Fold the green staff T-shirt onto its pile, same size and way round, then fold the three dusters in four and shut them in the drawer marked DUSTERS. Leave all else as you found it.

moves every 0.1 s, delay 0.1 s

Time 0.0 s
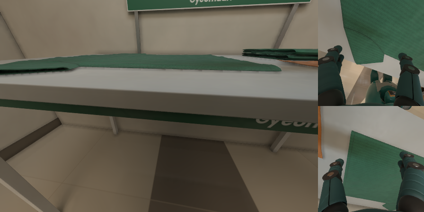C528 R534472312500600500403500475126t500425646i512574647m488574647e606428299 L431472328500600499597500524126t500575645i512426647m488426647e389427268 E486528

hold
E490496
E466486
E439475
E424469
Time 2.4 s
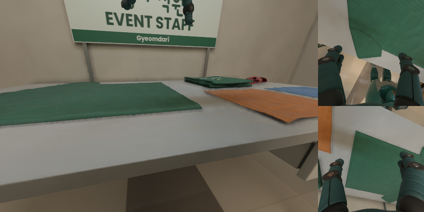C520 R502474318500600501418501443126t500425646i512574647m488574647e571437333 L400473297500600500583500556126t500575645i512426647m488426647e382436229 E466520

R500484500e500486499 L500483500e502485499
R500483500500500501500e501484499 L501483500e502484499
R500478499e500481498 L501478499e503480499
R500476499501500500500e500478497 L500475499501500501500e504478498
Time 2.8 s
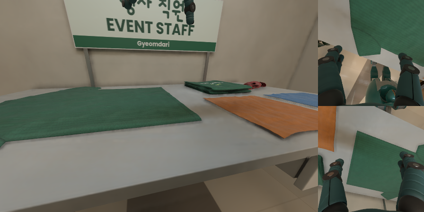C520 R502470317499600501418500443126t500425646i512574647m488574647e572434331 L400469296500600500583500556126t500575645i512426647m488426647e384432227 E466520

R500477499501500500500e500478496 L500476500e505477498
R500478500e501480496 L500478500e506478498
R501479500e502480495 L500479500e507478498
R501480500e502481495 L501480500e507479497
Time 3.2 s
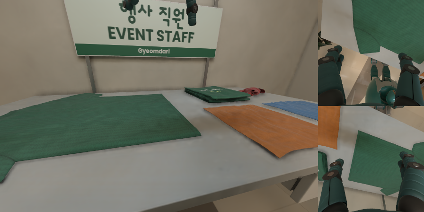C520 R509473315499600502417500444126t500425646i512574647m488574647e579439328 L407472294499600501583500556126t500575645i512426647m488426647e393436225 E466520

R500483500e502483495 L501483500e508481498
R500481500e501482493 L500481500e510479497
R500479500e502480491 L500479500e513477496
R500482500e501482490 L499483500e515479497
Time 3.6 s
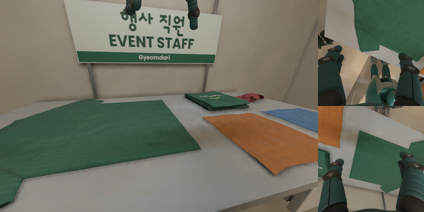C520 R504473314499600502418500443126t500425646i512574647m488574647e574439324 L402472293499600501582500557126t500575645i512426647m488426647e393436222 E466520

R500489501e501487490 L499491501499500499500e517483498
R499496502499500499500e499495493 L499499502e514491500
R498502502498500499500e496504498 L499505502499500499500e507500503
R498505502 L498507502e501505503
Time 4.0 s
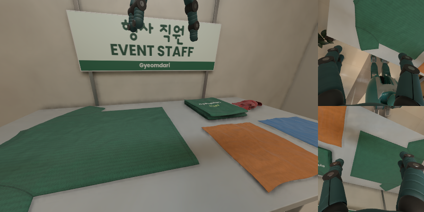C520 R504482312500600501418500443126t500425646i512574647m488574647e574450319 L402482291500600500583500556126t500575645i512426647m488426647e399445220 E466520

R499501501 L499500501e499502502
Le499497499
hold
hold
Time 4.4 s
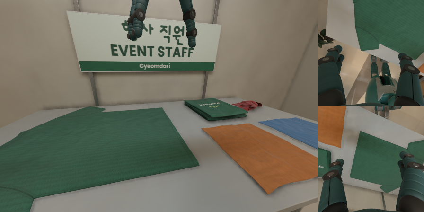C520 R504485312500600500418500443126t500425646i512574647m488574647e574452319 L402485291501600499582500557126t500575645i512426647m488426647e399447220 E466520

L500498500 B497503494
R500498500 B493510483
B487517469
L500497496500500500500 B482524457
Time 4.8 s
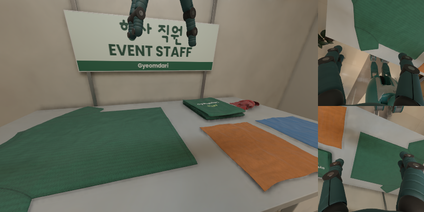C520 R510481312500600500417500445126t500425646i512574647m488574647e581448315 L408481293501600499583500555126t500575645i512426647m488426647e403443221 E466520

B479529449
B477533443
B476535440
B476535439
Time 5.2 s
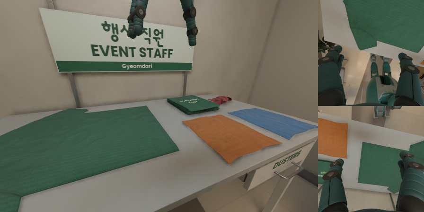C520 R508483310500600500415500447126t500425646i512574647m488574647e579451309 L405483294501600499585500552126t500575645i512426647m488426647e398446224 E466520

L499499499 B477532443
B480528450
B483523459
B488517470
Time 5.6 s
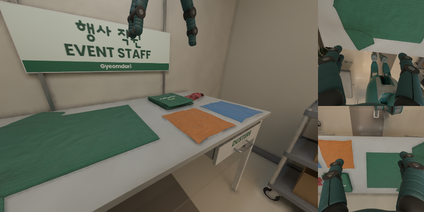C520 R507481307500600500416500446126t500425646i512574647m488574647e578449310 L405481290500600499584500554126t500575645i512426647m488426647e399444220 E466520

B493509483
hold
hold
hold
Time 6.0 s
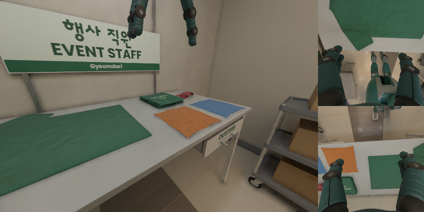C520 R505484313500600500418500443126t500425646i512574647m488574647e575452321 L403484292501600499582500557126t500575645i512426647m488426647e400446221 E466520

hold
hold
hold
hold
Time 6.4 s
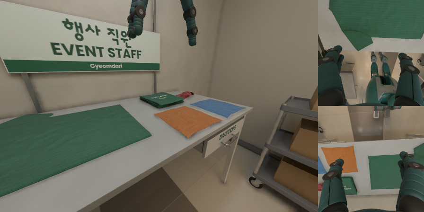C520 R504481312500600500418500443126t500425646i512574647m488574647e574449319 L402482291501600499582500557126t500575645i512426647m488426647e399444220 E466520

hold
hold
hold
R500503500 L500503500
R499510502499500499500e495514507 L499511502499500499500e494511504
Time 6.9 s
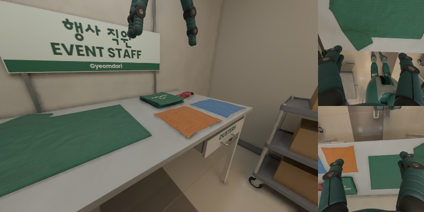C520 R504482312500600500418500443126t500425646i512574647m488574647e574450320 L402482291501600499582500557126t500575645i512426647m488426647e399444220 E466520

R498518503498500499500e492527514 L498521503498500499500e487522507
R498525502498500499500e490536518 L498529502498500499500e481532508
R499524501e493535516 L499524501e481531504
R501524499500500500500e494534514 L500522499e484530503
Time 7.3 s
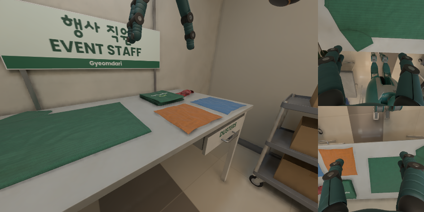C520 R505490311501600498418500442126t500425646i512574647m488574647e572463324 L403492290502600496582500557126t500575645i512426647m488426647e394455220 E466520

R502521498e494531512 L501520498e487529503
R501518499e495525509 L501517499e489526504
R500517500501500500500e496522508 L501517500e491526504
R500518499e496522507 L500518499e492528504
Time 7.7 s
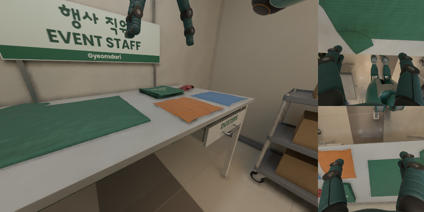C520 R504486315501600498418500443126t500425646i512574647m488574647e569461333 L402487294502600497582500557126t500575645i512426647m488426647e388454227 E466520

R500516499e498518505 L501515499e494524504
R501515499e499516504 L500513499e495521503
R501517499500500500500e499519504 L500516499e495524503
R500517500e499518503 L500516500501500500500e495523503
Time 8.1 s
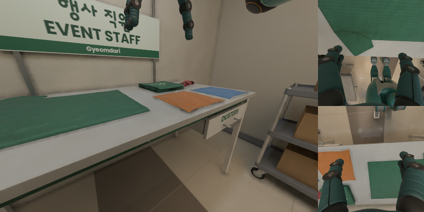C520 R502479319501600499418500443126t500425646i512574647m488574647e565455339 L399480299502600497583500556126t500575645i512426647m488426647e382450233 E466520

R500514500e500515503 L501514500e496519502
R500514499501500501500e500515502 L501514499e497519503
R500517499e499519503 L500516499500500501500e497522503
R501517500e499519503 L500516500e498521502
